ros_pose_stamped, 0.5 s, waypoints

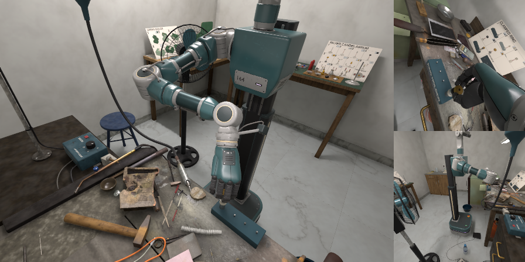R 422 174 902, 2 -1 -100, 74 68 1, 18, tips 15 31 124, 21 62 125, 4 65 125, -13 58 122, -28 60 109. Base. Camera 765 334 1371, -62 -53 -58, -67 74 5
pose: {position: {x: 0.4217, y: 0.1735, z: 0.9024}, orientation: {x: 0.402, y: 0.915, z: 0.000, w: 0.012}}
gripper: {position: 0.0180}
thumb: {thumb_x: 0.0149, thumb_y: 0.0307, thumb_z: 0.1238}
index: {index_x: 0.0210, index_y: 0.0622, index_z: 0.1253}
middle: {middle_x: 0.0040, middle_y: 0.0652, middle_z: 0.1253}
ring: {ring_x: -0.0126, ring_y: 0.0578, ring_z: 0.1217}
little: {little_x: -0.0280, little_y: 0.0597, little_z: 0.1087}
base: {forward: 0.0000, left: 0.0000, turn_left: 0.000}

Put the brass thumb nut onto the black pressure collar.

pose: {position: {x: 0.4272, y: 0.1740, z: 0.9017}, orientation: {x: 0.816, y: 0.578, z: -0.010, w: 0.012}}
gripper: {position: 0.0017}
thumb: {thumb_x: 0.0163, thumb_y: 0.0413, thumb_z: 0.1207}
index: {index_x: 0.0205, index_y: 0.0547, index_z: 0.1231}
middle: {middle_x: 0.0039, middle_y: 0.0586, middle_z: 0.1233}
ring: {ring_x: -0.0126, ring_y: 0.0584, ring_z: 0.1217}
little: {little_x: -0.0279, little_y: 0.0604, little_z: 0.1087}
